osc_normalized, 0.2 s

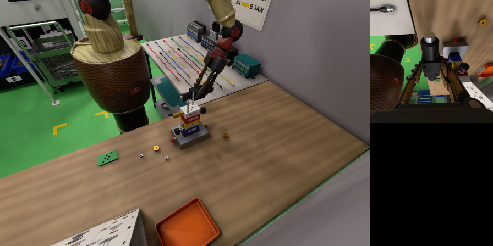R 516 180 165, -14 -48 -87, 96 -28 0, 45. Base. Camera 937 -314 650, -48 46 -74, 69 72 0

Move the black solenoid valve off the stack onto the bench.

[0.009, 0.084, -0.270, 0.000, 0.000, 0.000, 0.48, 0.000, 0.000, 0.000]
